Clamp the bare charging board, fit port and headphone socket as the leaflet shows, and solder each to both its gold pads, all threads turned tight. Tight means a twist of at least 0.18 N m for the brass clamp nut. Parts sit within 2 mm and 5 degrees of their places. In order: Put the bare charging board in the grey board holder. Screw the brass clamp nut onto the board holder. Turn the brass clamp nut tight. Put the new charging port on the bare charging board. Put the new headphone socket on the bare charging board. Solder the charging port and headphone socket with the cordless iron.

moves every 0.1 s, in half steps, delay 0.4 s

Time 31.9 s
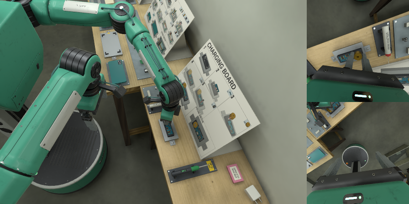C556 R457646337500600501487501401110e417604254 L516709363499600500543500590024e467633440

L498496503496612502500
L498496503496612502500e499504497
L498496503499612502500
L498496503499610502500e498506492
L500496504499612502500
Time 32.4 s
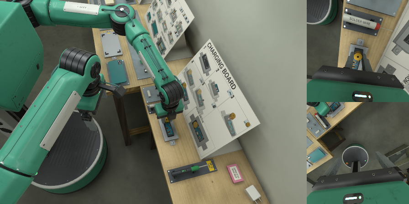C556 R457646337500600501487501401110e417604254 L516709363499600501598500521024e467634440

L500496504499612502500
L500496504500612500500e499502495
L500496504498610499500
L500496504498608499500
L500496504497610501500e500502496
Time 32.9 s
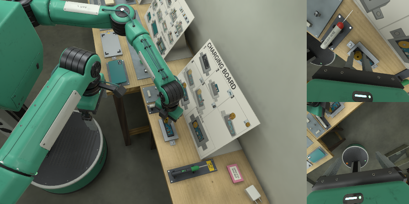C556 R457646337500600501487501401110e417604254 L516709363499600501561501421024e467636440

L501496503497604501500
L501496503498566499500
hold
L501496503498504499500
hold
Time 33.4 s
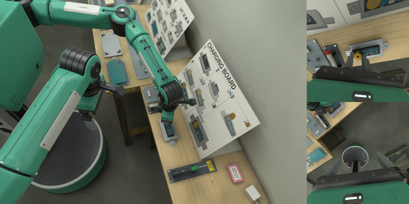C556 R457646337500600501487501401110e417604254 L516709364499600501466501406024e467636441

hold
L499498502500500500500
hold
hold
hold
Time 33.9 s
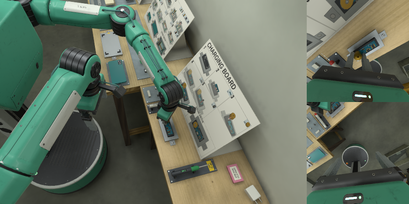C556 R457646337500600501487501401110e417604254 L516709364500600501448501415024e467636441

L499496502498498499510
L501496503498490499508
L498498503500454500500
L496498502502414501500
L497498501503392499500e499502490
L497498501503390499500
L497498501501390498500e500494491
L496498502500388500500
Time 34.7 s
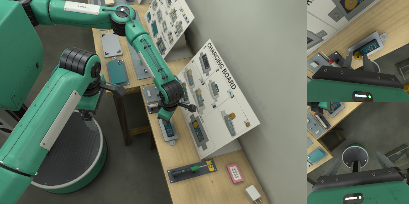C556 R457646337500600501487501401110e417604254 L516709364500600501468501405032e467636441

L498496503500390500500
L498498503502390501500e499502493
L499500502502390501500
L498498499503390499500
L497498501503390499500e499500495
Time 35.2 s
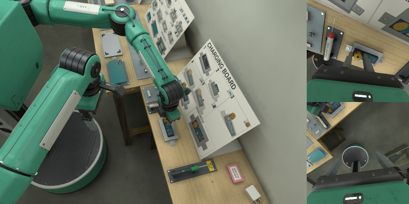C556 R457646337500600501487501401110e417604254 L516709364499600501563501422032e467635441

L497498501501390498500
L499496502500390500500e500496496
L498496503500388500500
L498496503502390501500
L497500501502390501500e499500495
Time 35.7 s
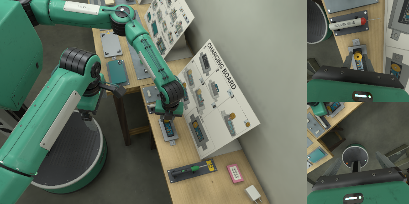C556 R457646337500600501487501401110e417604254 L516709364499600500599501511032e467635441

L497498501500390500500
L499498502501390498500
L498498503503390499500e500500491
L499498502502390501500
L499496502500388500500e500494496
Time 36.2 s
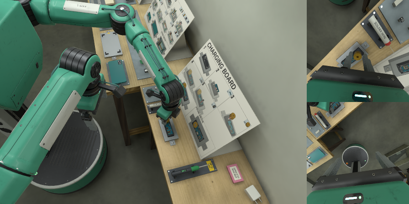C556 R457646337500600501487501401110e417604254 L516709364498600499552501585032e467634441

L498498503500390500500
L498498503503390499500
L497496501503388499500e498496492
L497500501500390500500
L499498502500396500467e499496495
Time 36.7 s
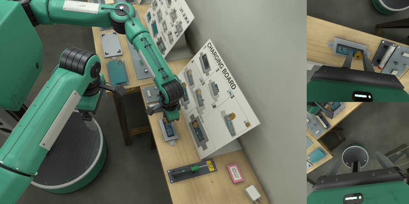C556 R457646337500600501487501401110e417605254 L516709364500600499447500585032e467632441

L498500503500434500500
L497496501501482498500
L499496502500540500500
L499496502498586499500e501504494
L497496501498608499500
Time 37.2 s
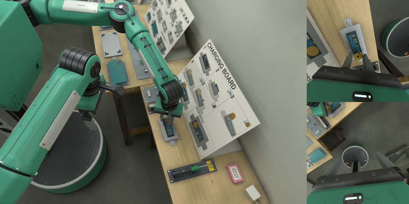C556 R457646337500600501487501401110e417604254 L516709364500600500400500506024e467631440

L497496501498612499500
L497496501497610501500e500510496
L497496501497610501500
L497496501497610501500
L496496502497612501500e500508496
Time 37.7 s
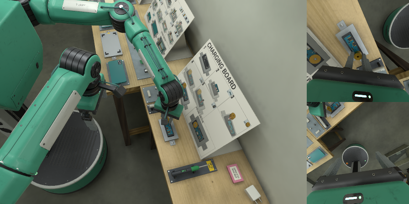C556 R457646337500600501487501401110e417604254 L516709364500600500419500559024e467632441

L496496502497610501500
L496496502497612501500
L496496502497610501500
L496496502497608501500e498508499
L496496502497610501500
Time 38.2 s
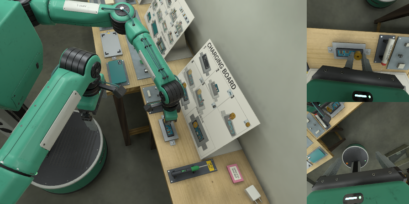C556 R457646337500600501487501401110e417604254 L516709364499600500506500600024e467633440

L495496504497610501500e500502496
L497496505496610502500
L497496505496610502500
L497496505499610502500e499510493
L497496505499610502500
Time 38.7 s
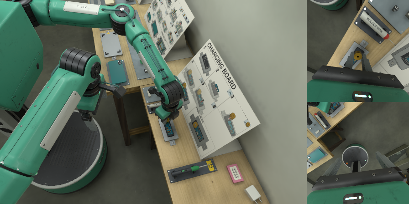C556 R457646337500600501487501401110e417604254 L516709363499600500587500549024e467634440

L499496506499610502500e499502493
L500496504499612502500
L500496504499610502500
L500496504500608500500e499504495
L500496504498610499500
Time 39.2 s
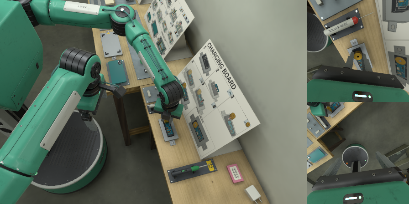C556 R457646337500600501487501401110e417604254 L516709363499600500588501452024e467635441

L500496504498610499500e500498496
L500496504498610499500
L501496503497604501500
L501496503497566501500
L501496503498524499500
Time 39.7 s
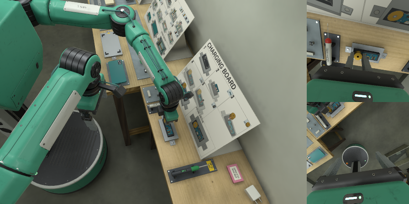C556 R457646337500600501487501401110e417604254 L516709364499600501507501400024e467636441

hold
hold
L501496503498500499510
L501496503498492499509
L499496502500454500500e499498493
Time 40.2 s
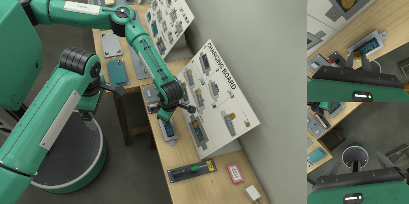C556 R457646337500600501487501401110e417603254 L516709364500600501449501414024e467637441

L497496501500414500500
L497496501501392498500
L498500503503390499500e499500493
L498498503502388501500
L497496501500388500500
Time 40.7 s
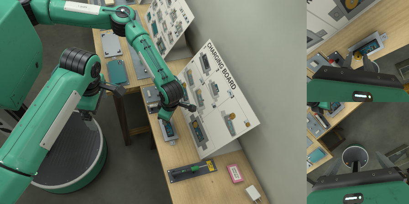C556 R457646337500600501487501401110e417603254 L516709364499600501469501405033e467636441

L497498501501390498500e499496493
L496500502503392499500
L497498501502390501500
L497498501500388500500e501504494
L499498502500388500500
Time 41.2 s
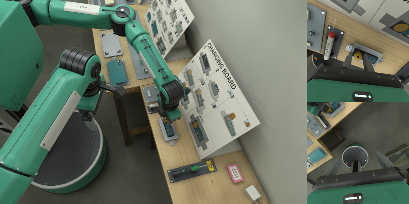C556 R457646337500600501487501401110e417604254 L516709364499600500564501423033e467635441

L499496502502390501500
L499496502502390501500e499500493
L499498502503390499500
L496498502501390498500e501496498
L496498502500388500500
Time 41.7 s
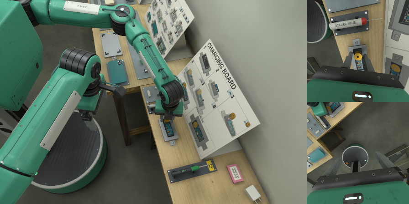C556 R457646337500600501487501401110e417604254 L516709364498600500599502513033e467635441

L499498502500388500500e499498497
L499498502502390501500
L499498502502388501500e499498495
L499498502502390501500
L499498502501390498500e500492491
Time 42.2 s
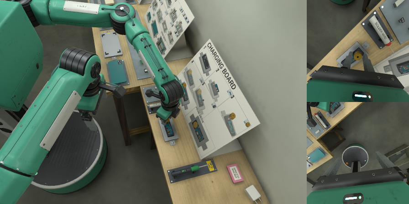C556 R457646337500600501487501401110e417604254 L516709364499600499543501590033e467634441

L496498502501390498500
L496498502501390498500
L496500502502390501500e499502495
L499496502502388501500
L499496502500396500467
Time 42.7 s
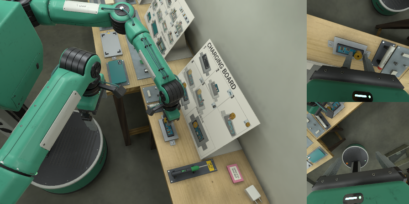C556 R457646337500600501487501401110e417604254 L516709364500600499455500589033e467632441

L499496502501434498500e499498495
L499498502500484500500
L499498502498542499500
L499498502498586499500e500504496
L499498502498606499500
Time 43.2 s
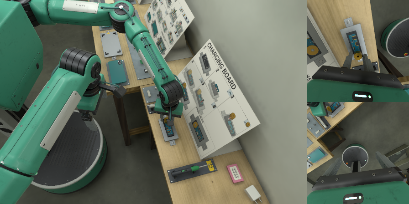C556 R457646337500600501487501401110e417604254 L516709364500600500401500511025e467631440

L499498502498610499500
L499498502498612499500
L499498502497612501500e499510497
L497498501497610501500
L497498501497610501500e498510499
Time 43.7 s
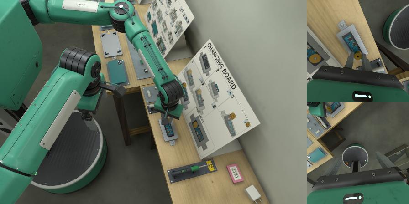C556 R457646337500600501487501401110e417603254 L516709364500600500418500557024e467632440

L496498502497610501500
L496498502497610501500e498508499
L496498502497610501500
L496498502497612501500e499506493
L498498503497612501500
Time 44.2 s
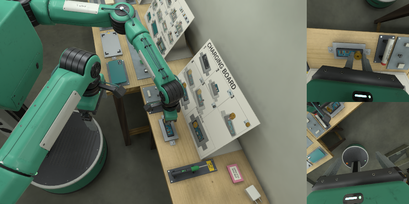C556 R457646337500600501487501401110e417604254 L516709364499600500505500600024e467634441

L498498503496612502500
L498498503496610502500e499510497
L498498503497610501500
L498498503499612502500e499504490
L498498503499612502500
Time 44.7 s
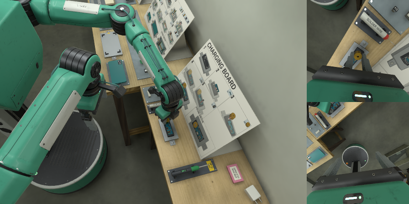C556 R457646337500600501487501401110e417604254 L516709363499600500587500549024e467635441

L498498503499610502500
L498498503500610500500e499504495
L500498504498610499500
L500498504497610501500e499504497
L500498504497612501500
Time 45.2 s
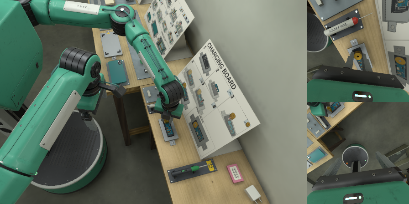C556 R457646337500600501487501401110e417604254 L516709363499600500588501452024e467636440

L500498504498610499500
L500496504498610499500e500500496
L501496503498602499500
L501496503498564499500
L501496503498524499500
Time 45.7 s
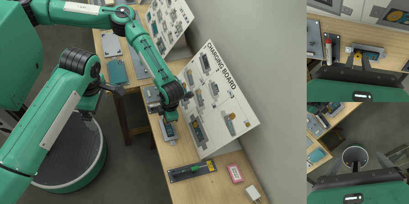C556 R457646337500600501487501401110e417604254 L516709364499600501516501401024e467636440

hold
hold
L499498502500500500500
hold
hold
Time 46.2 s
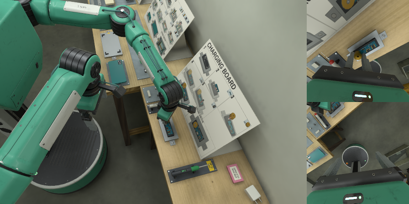C556 R457646337500600501487501401110e417604254 L516709364500600502449501414024e467636441

hold
L499498502500500500500
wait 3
L499498502500498500510
L499498502498498499509
L499496502498490499500
L498496503500454500500
L496498502500414500500
L497498501500394500500e499502493
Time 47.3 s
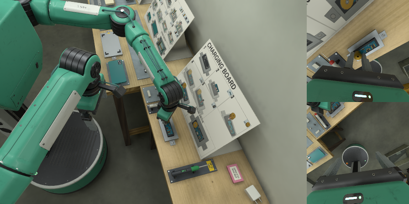C556 R457646337500600501487501401110e417604254 L516709364500600502449501414033e467636441

L499498502500388500500
L499496502502388501500e500498488
L496500502502390501500
L497498501503390499500
L497498501503390499500e499502495
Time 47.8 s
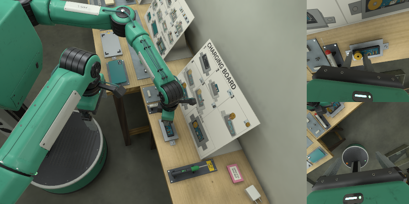C556 R457646337500600501487501401110e417604254 L516709364499600501498501400033e467637441

L499496502501390498500
L499496502501390498500e500498496
L496498502500390500500
L497498501502390501500e498502496
L498500503502390501500
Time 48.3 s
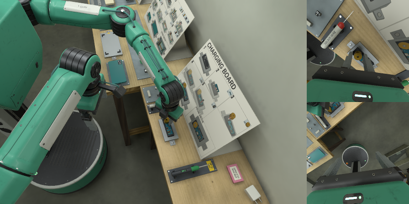C556 R457646337500600501487501401110e417604254 L516709364499600501589502454033e467636441

L499498502502388501500e499496493
L497498501500388500500
L497498501501388498500
L498498503503390499500e499500493
L499498502502390501500
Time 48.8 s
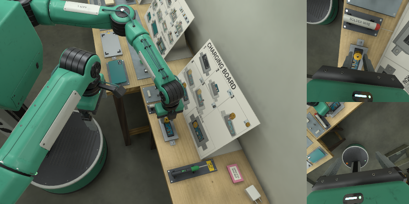C556 R457646337500600501487501401110e417604254 L516709364499600500591501541033e467636441

L499498502500388500500
L496500502500390500500e500500500
L498496503501390498500
L499496502501390498500
L499496502500390500500e501494489
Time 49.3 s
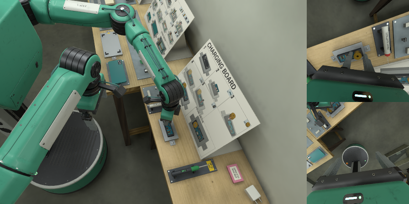C556 R457646337500600501487501401110e417603254 L516709364499600500504501600033e467635441

L499498502502388501500
L499496502502388501500
L496500502501398498467
L496500502501434498500
L499498502500482500500e499500495
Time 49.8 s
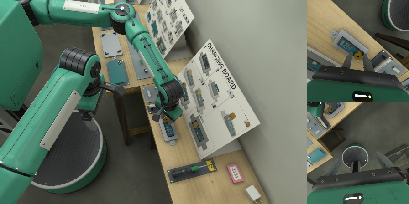C556 R457646337500600501487501401110e417603254 L516709364500600499418500557033e467632441

L499498502500538500500
L499498502498582499500e501502494
L499498502497604501500
L497498501497606501500
L497498501497604501500
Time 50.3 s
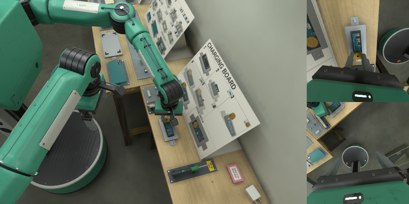C556 R457646337500600501487501401110e417604254 L516709364500600500400500502024e467633441

L497498501497604501500e499508497
L497498501497604501500
L497498501498604499500e499502493
L496498502497606501500
L496498502497606501500
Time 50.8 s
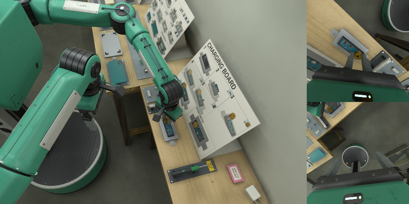C556 R457646337500600501487501401110e417604254 L516709364500600500444500583024e467634441

L496498502497604501500
L496498502497604501500e498506499
L496498502496604502500
L496498502496604502500
L498498503497606501500e499506497
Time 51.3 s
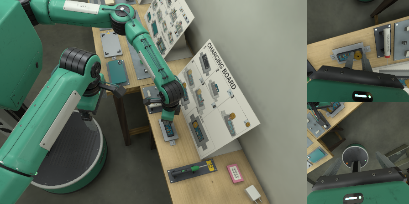C556 R457646337500600501487501401110e417603254 L516709363499600500535500594024e467635441

L498498503497606501500
L497498505499606502500e499506495
L497498505499606502500
L498496503499606502500e499502490
L498496503499604502500
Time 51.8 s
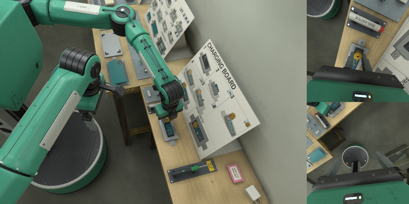C556 R457646337500600501487501401110e417604254 L516709363499600500594501534024e467636441

L500496504499604502500
L500496504499600502500e499502493
L500496504500572500500
L500496504500546500500
L500496504500532500500
